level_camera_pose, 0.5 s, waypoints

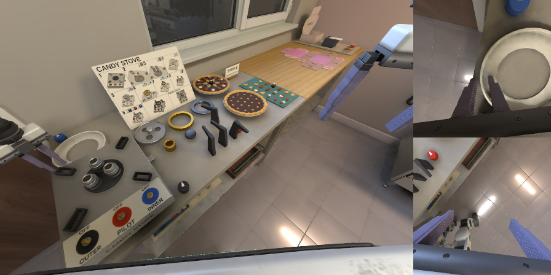R 349 212 238, 0 100 0, 96 0 -27, 128. L -585 477 270, 0 100 0, 47 0 89, 27. Base. Camera 494, 0 76 65, 100 0 0
R587553309500600500596500473128 L354619317500600500547500589027 B500500500

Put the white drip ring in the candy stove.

L354619317500600500546500589000
